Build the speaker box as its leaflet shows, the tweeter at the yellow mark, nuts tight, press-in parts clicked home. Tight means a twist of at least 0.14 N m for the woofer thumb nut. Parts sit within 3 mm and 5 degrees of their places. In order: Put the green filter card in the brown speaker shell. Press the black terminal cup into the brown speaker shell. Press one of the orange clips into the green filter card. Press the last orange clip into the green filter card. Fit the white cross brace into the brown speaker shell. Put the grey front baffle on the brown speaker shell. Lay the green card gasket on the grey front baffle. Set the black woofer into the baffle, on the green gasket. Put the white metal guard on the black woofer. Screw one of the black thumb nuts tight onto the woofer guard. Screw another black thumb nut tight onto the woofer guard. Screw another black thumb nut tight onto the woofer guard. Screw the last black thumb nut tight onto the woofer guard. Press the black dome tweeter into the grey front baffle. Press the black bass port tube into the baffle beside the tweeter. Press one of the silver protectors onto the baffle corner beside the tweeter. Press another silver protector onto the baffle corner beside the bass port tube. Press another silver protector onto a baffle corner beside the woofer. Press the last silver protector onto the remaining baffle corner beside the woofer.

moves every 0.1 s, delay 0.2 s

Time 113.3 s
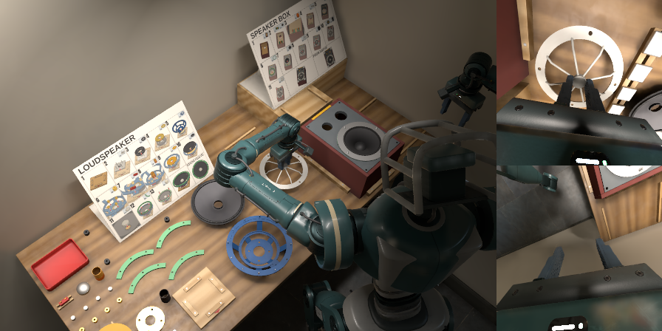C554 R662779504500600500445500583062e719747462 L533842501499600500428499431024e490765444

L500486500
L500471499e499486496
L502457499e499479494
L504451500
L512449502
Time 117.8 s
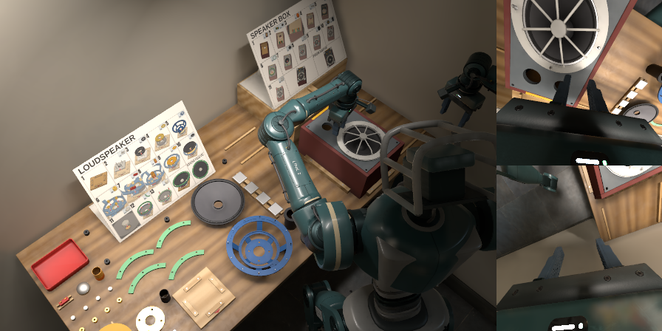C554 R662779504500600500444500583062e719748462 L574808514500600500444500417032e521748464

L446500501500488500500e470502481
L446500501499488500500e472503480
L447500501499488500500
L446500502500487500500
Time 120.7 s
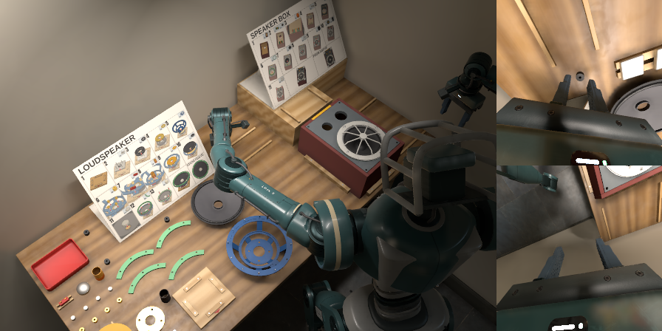C554 R662779504500600500445500583062e719747462 L479850514500600500526500404032e490773444

L500512500
hold
L501500500
L501499500
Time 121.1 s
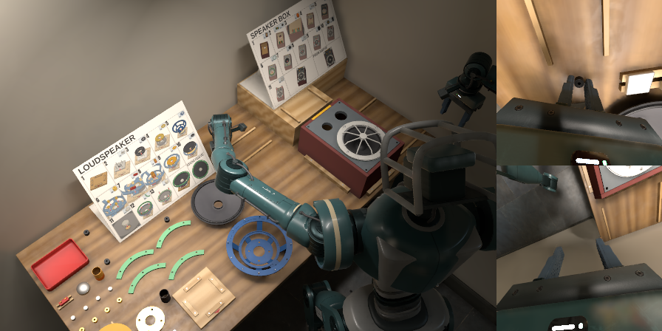C554 R662779504500600500445500583062e719747462 L479856514500600500537500407017e490776445

L500491500
L500482500
L500478500
L500481500
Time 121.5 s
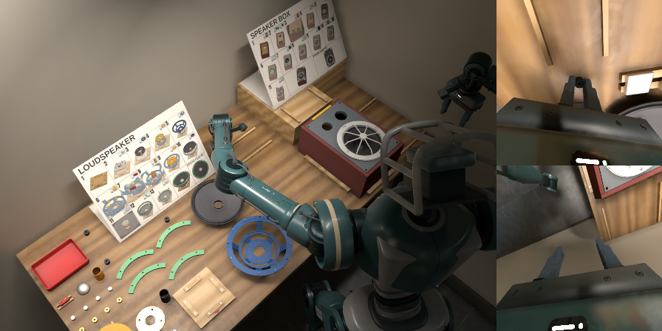C554 R662779504500600500445500583062e719747462 L479855514500600500536500407017e490775444

Re500500500 L500490500e499492499
L500496500
hold
hold
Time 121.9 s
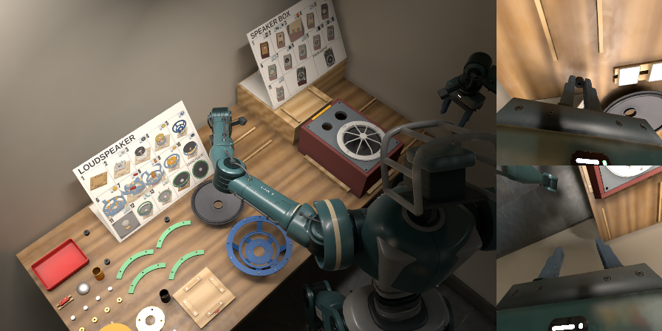C554 R662779504500600500445500583062e719747462 L479847514500600500537500407017e489771443

L500485500
L500469499
L501455499
L504449500
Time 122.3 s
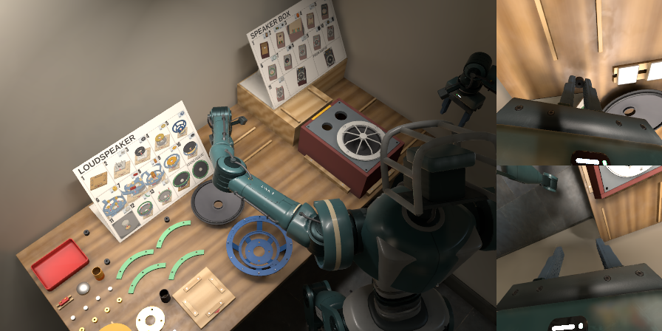C554 R662779504500600500445500583062e719747462 L479845514500600500536500407017e489770442

L513448501e501476497
L524452502e504476499
L536463504e506481503
L546475505e508486506
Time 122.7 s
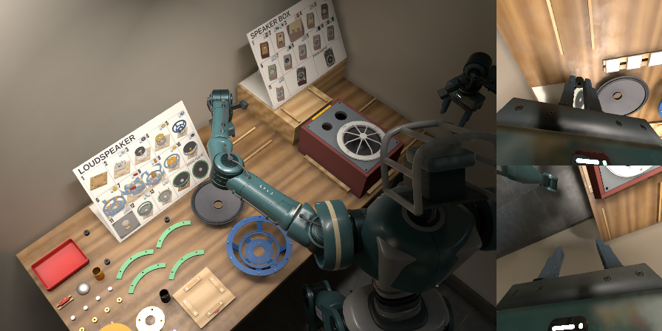C554 R662779504500600500445500583062e719748462 L483822515500600500537500407017e488758440

L552487506e510490509
L555495506e512492512
L555499506
L555500506500499499500
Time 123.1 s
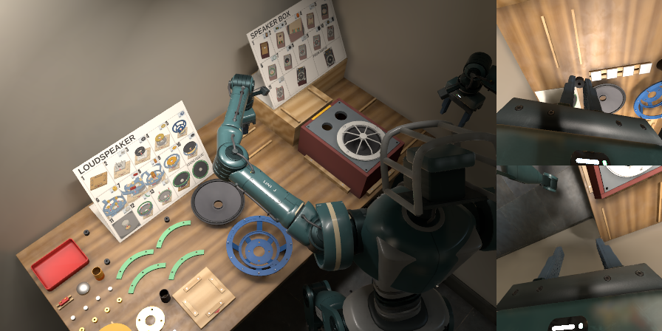C554 R662779504500600500445500583062e719748462 L500812517500600500537500407017e491754442

L555501506
L556501506
L555500506e524494519
L555500506e527493519
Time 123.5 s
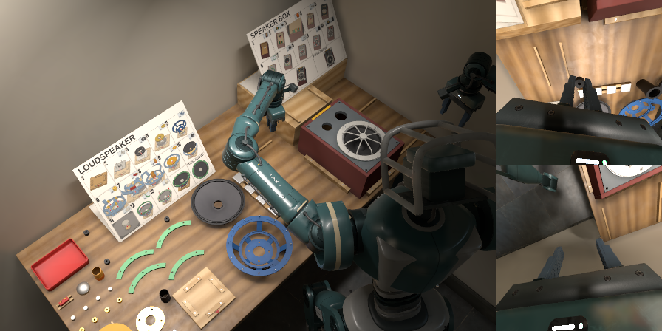C554 R662779504500600500445500583062e719747462 L524812520500600500538500407017e498753449

L555499506e529496520
L556500506e532498520
L555500506e534499519
L554500506e536501518
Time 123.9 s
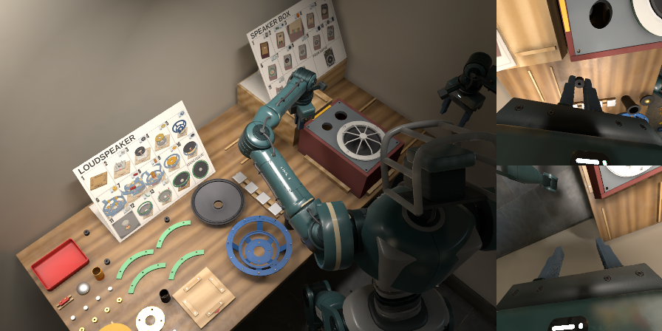C554 R662779504500600500445500583062e719747462 L551812523500600500538500407017e513750460

L555500506e539501516
L553501506e540501514
L544500505
L532500504501499499500
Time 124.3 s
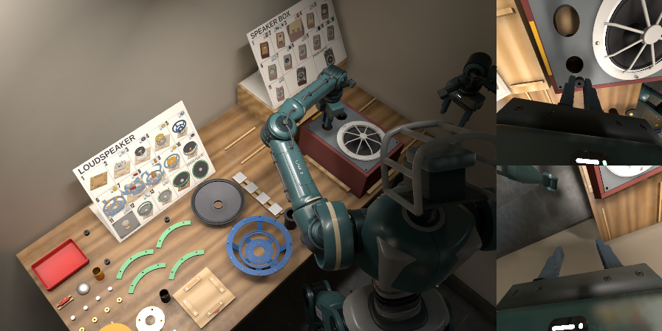C554 R662779504500600500445500583062e719747462 L574812526501600500538500407017e530751468

L517500502
hold
hold
hold
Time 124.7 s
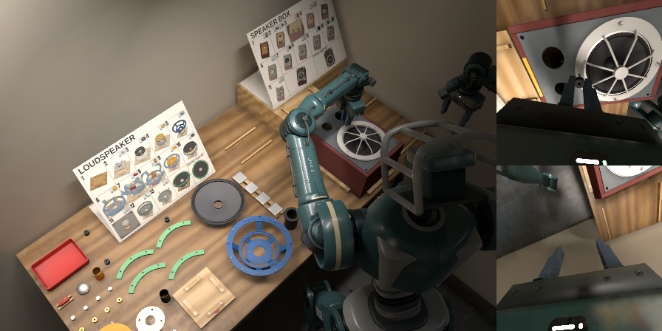C554 R662779504500600500445500583062e719747462 L586812528501600501538500408017e537751470

hold
L500508500
L499515500
L499517500
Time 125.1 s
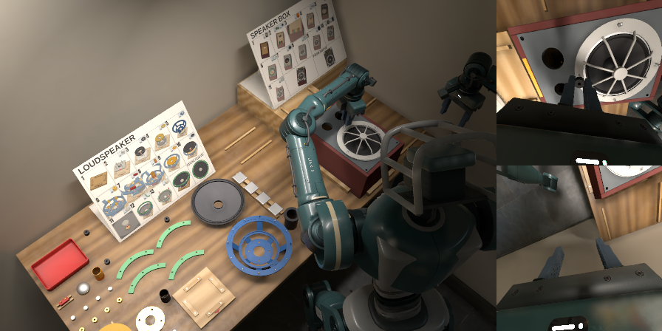C554 R662779504500600500445500583062e719747462 L586812528501600501538501408017e536751470

L500513501
L500507500
hold
hold
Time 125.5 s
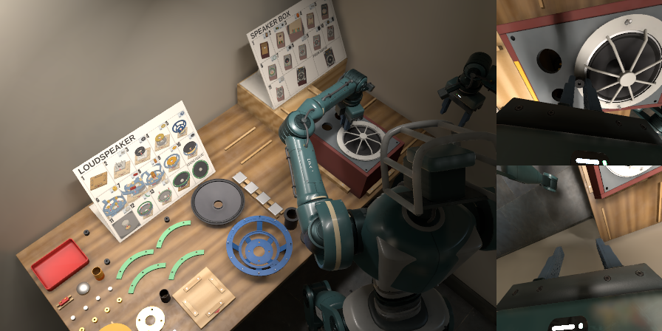C554 R662779504500600500445500583062e719747462 L586818528501600501538500408017e536755471

L500501501500524500500
L500501501501547500500e500503501
L500501500501555500500
L500501500501556501500
